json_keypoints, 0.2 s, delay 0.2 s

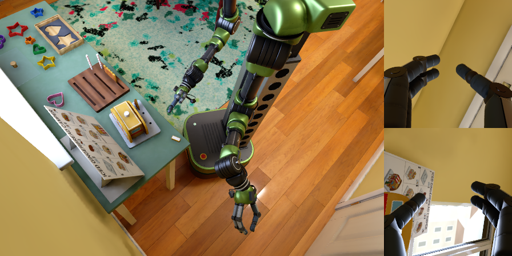R 357 90 908, 48 80 37, -53 -7 84, 67, tips 0 -43 146, 12 42 147, -12 41 147. L 206 695 969, 14 92 -36, -93 0 -36, 24, tips 0 21 145, 12 -20 147, -12 -20 147. Base. Camera 493 748 1927, -17 -45 -88, -97 22 7
{"right": {"points": [299.8, -6.0, 864.2, 380.0, 93.0, 871.5, 333.9, 86.8, 945.0], "thumb": [0.0, -42.6, 145.6], "index": [11.5, 41.5, 146.6], "middle": [-11.5, 41.5, 146.7]}, "left": {"points": [189.9, 584.8, 1013.2, 186.1, 695.2, 961.6, 226.8, 695.3, 977.3], "thumb": [0.0, 20.6, 145.1], "index": [11.5, -20.0, 146.7], "middle": [-11.5, -20.3, 147.0]}, "base": [0.0, 0.0, 0.000]}

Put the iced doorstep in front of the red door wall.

{"right": {"points": [279.2, 16.1, 869.9, 361.7, 113.3, 865.5, 336.8, 99.3, 947.6], "thumb": [0.0, -42.8, 145.6], "index": [11.5, 41.5, 146.5], "middle": [-11.5, 41.5, 146.6]}, "left": {"points": [190.0, 584.8, 1013.0, 186.2, 695.3, 961.6, 226.7, 695.4, 977.2], "index": [11.5, -19.7, 146.6], "middle": [-11.5, -20.4, 146.9]}, "base": [0.0, -0.1, 0.000]}
